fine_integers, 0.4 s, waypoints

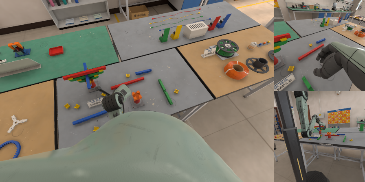R 439 199 182, 14 40 -91, 86 -51 -9, 34, tips 19 30 149, 31 82 150, 8 82 150, -14 48 80. Base. Head 10 60. Camera 95 11 870, 49 9 -86, 17 -98 0
43878,19922,18150,-24603,-13684,-4724,3357,1934,2962,14902,3053,8223,14987,800,8235,14997,-1351,4815,7967,0,0,0,1742,10453

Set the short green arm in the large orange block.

41310,25603,6816,-29169,-8652,-3898,3354,1916,2967,14904,3120,8286,15052,800,8184,14933,-1275,4817,7977,13,0,1,1739,10453
